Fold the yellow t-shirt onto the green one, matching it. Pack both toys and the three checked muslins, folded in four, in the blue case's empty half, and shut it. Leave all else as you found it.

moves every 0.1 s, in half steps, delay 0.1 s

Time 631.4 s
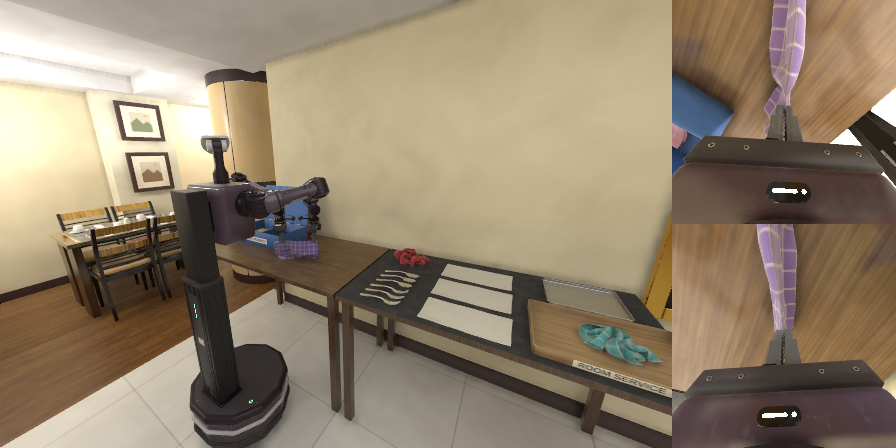C515 R458636635495600507506493600002e475540561 L408636638506600507494507400002e342537658

R495534463506500499500 L495536463506500499500e532516490
R495534463506500501500 L497534463506500499500
R497536463506500501500 L495536463506500501500
R497536463508500499500 L497536463506500501500
R495536463508500499500 L497536463506500499500
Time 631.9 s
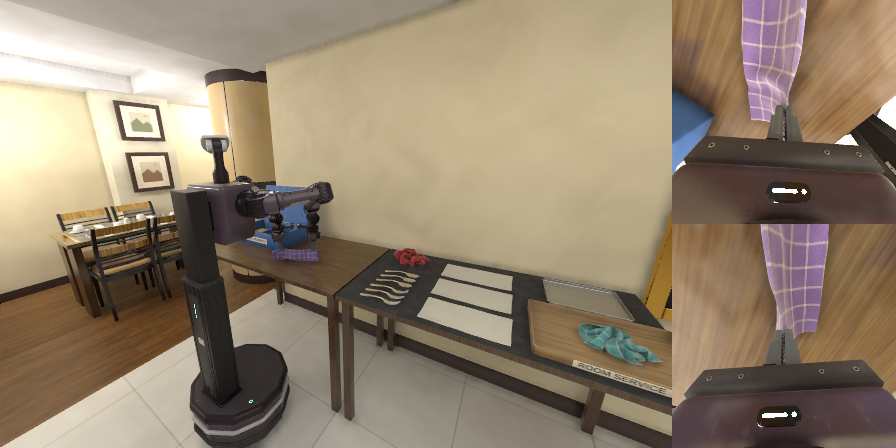C515 R458646625495599513507487599002e480545551 L407647628506599513494513401002e351543655

R495538461508500499500 L495538461508500497500
R495538461510500499500e511516463 L495538459508500499500
R495536461510500499500 L495536461508500499500
R498528471508500499500 L496528471508500499500
R496520481506500499500 L496520481508500499500
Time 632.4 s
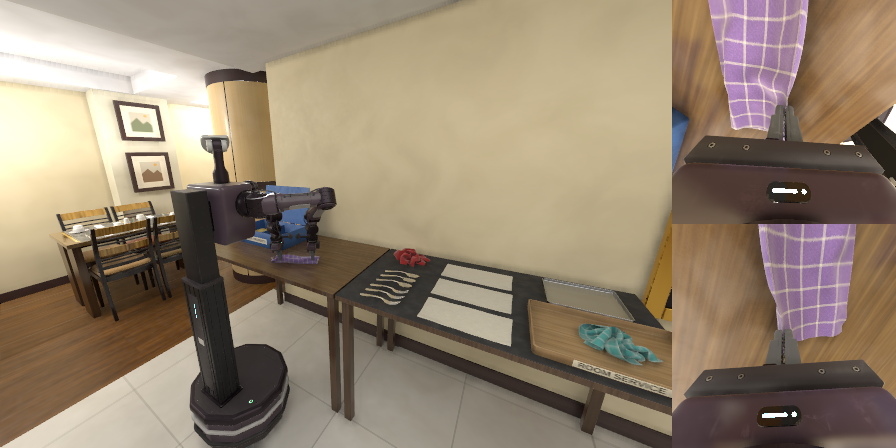C515 R457657615496598521507479598002e483550540 L407657618507598520494521402002e361550649

R496516487506500499500 L498516488508500499500
R496514487506500499500 L496516487506500499500e523508483
R497508492
R499504494 L498502498
R500504498500500500500
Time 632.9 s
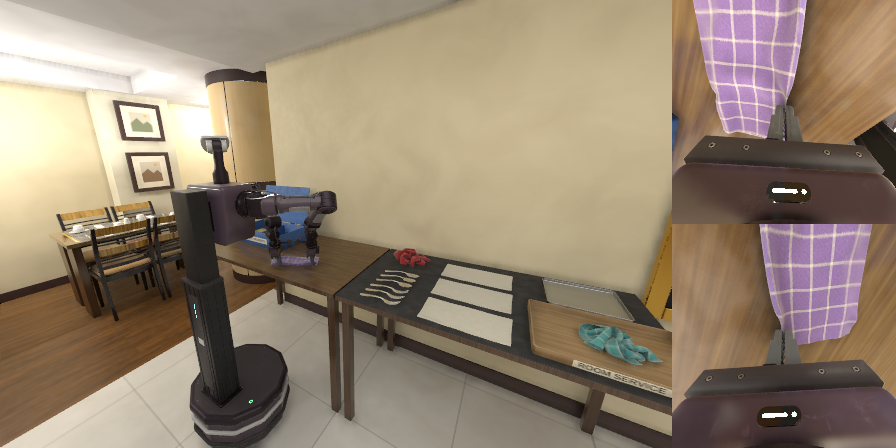C515 R457661612497596526506474596002e484552537 L406661615507596525494526404002e365552646

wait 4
L498500502
hold
hold
hold
R498500500498500500510 L498498500500500500510
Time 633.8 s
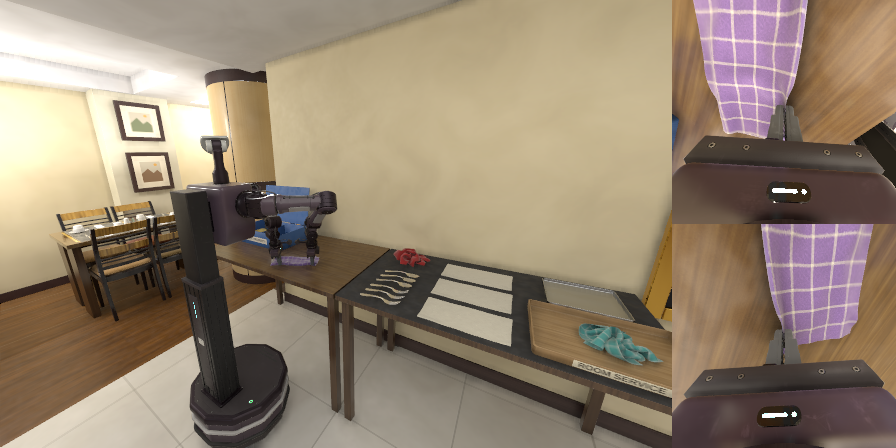C515 R457661612496596526506474596002e484552536 L407661615507597525494526403002e365552646

R498500500498500500518 L498498500500500500518
R498500502498500500500 L498498500498500500500
R498500500496500499528 L498496500496500499528
R497496494490500501500 L497496494490500501500
R496492487486500500500 L496494485486500502500
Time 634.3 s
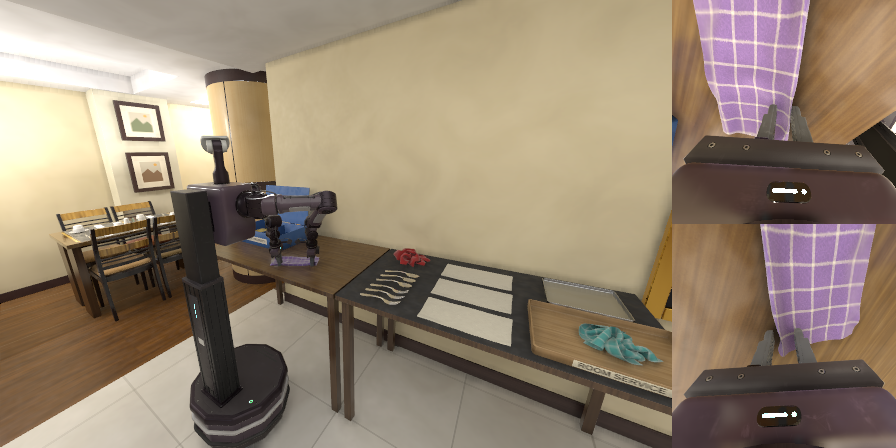C515 R457661611496597522506478597030e484551538 L407661615507598521494521403030e363552647

R496492483484500500500 L494494481486500500500
R497494479486500500500 L497494479486500500500
R497494477486500500500 L497494479486500500500
R499488480486500500510 L498490482486500500510
R499468496488500500500 L497472494488500500500
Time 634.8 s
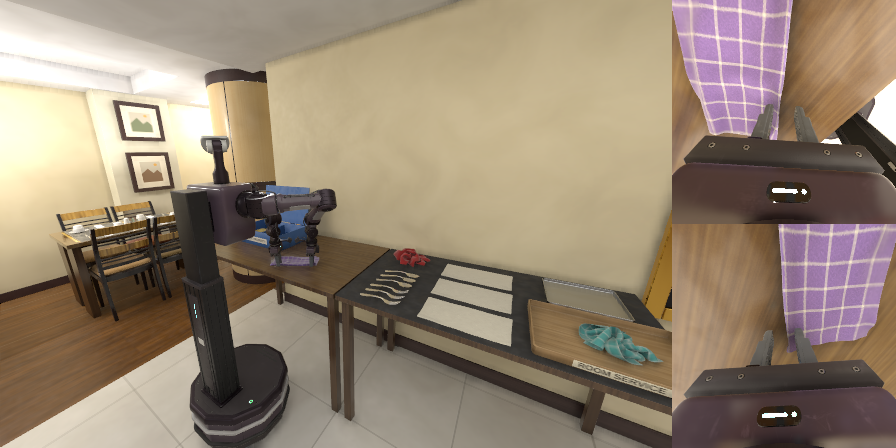C515 R456659606495600508506492599030e483549542 L406659610506600507494508400030e359552651

R496450512490500501515 L496452512490500501515
R492452531 L492452531
R488462545494500499506 L488460545496500499520
R487464551494500499500 L485466548494500499500e453470522
R488466547496500499500 L485468548
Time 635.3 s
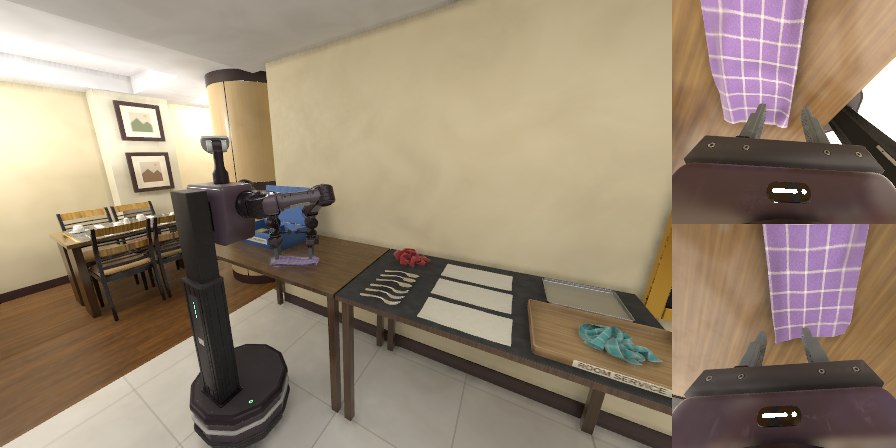C515 R455647615495600502506499600050e480544552 L405648619506600501494501400050e348545657

R491480525 L490480527498500502500
R495492507 L497492506
R500498498500500500500 L498498498500500500500
hold
L498500500
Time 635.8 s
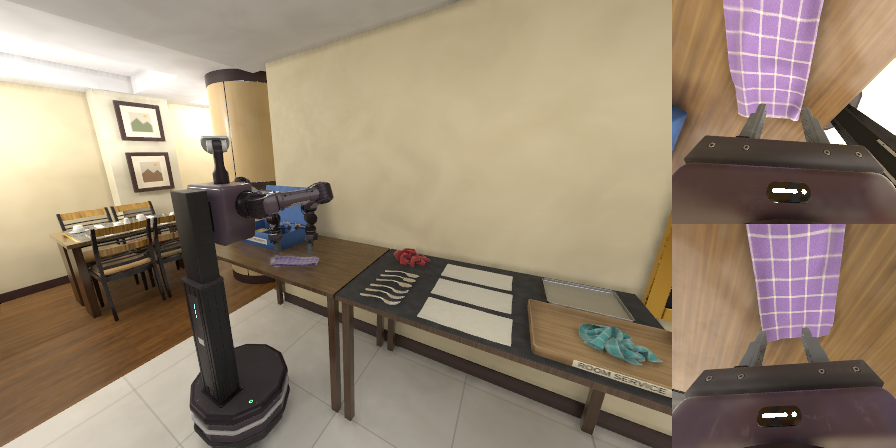C515 R454645619495600500507500600050e479543555 L404645622505600500494500400050e344543658

hold
hold
R496500501
hold
hold
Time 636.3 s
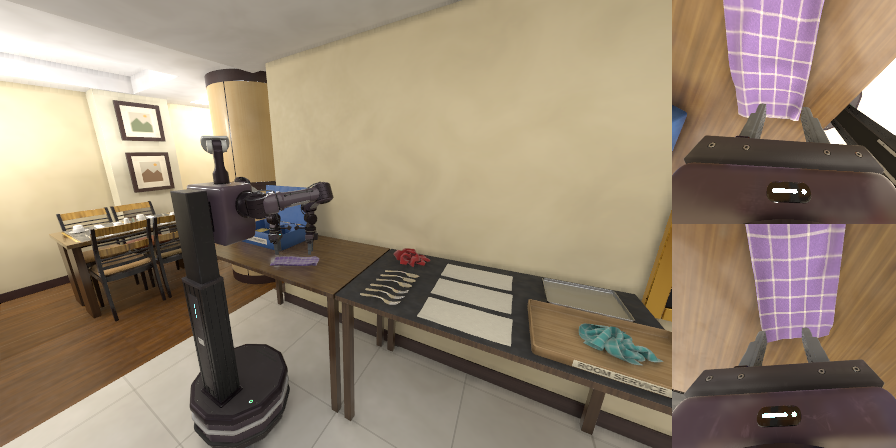C515 R454645619495600500507500600050e478544555 L404645622505600500494500400050e345543658

R498498500
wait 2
R491502489500514500500 L504502513500514500500
R485506480500530502500 L510506528500530498500
R483508477500534502500 L512508532500534498500
R483506479500534502500 L512508532500534498500
